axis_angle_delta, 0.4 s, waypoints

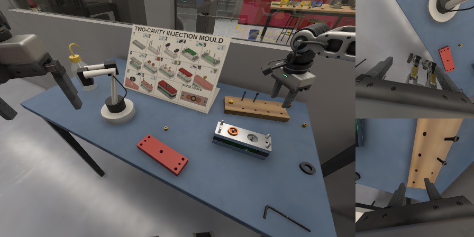R 510 -412 934, 2 -16 -99, 99 14 0, 50. L 350 250 1071, 0 0 -100, 20 -98 0, 110. Base. Camera 121 -5 1254, 70 -5 -71, -6 -100 0

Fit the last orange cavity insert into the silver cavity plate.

right position: 6.0 -10.7 -2.3; rotation: -0.23 -0.08 0.97 21.4; gripper: 5.3
left position: 0.0 0.0 0.0
base: 0.0 0.0 0.0
